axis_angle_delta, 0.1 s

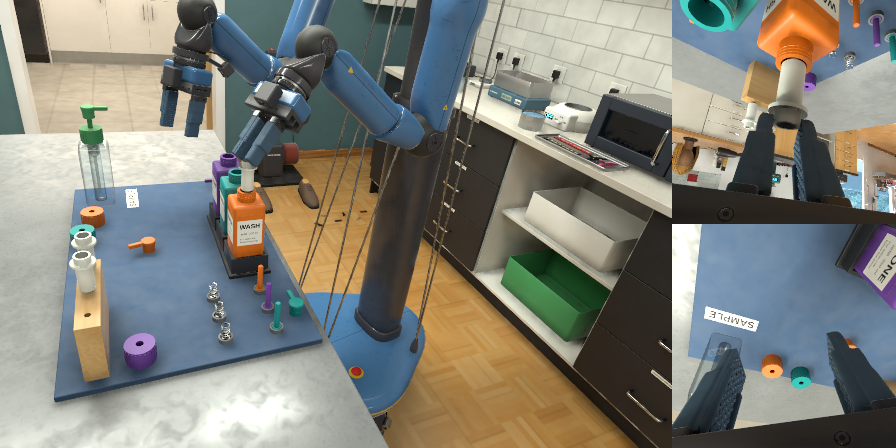R 536 -50 193, 24 8 -97, -34 94 0, 68. L 512 224 234, 67 22 -71, -32 95 0, 20. Base. Camera 830 881 532, -54 -68 -50, -82 57 12

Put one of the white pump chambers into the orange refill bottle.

right position: 0.0 0.0 0.0
left position: 0.0 0.0 -0.3; gripper: 1.6
base: 0.0 0.0 0.0
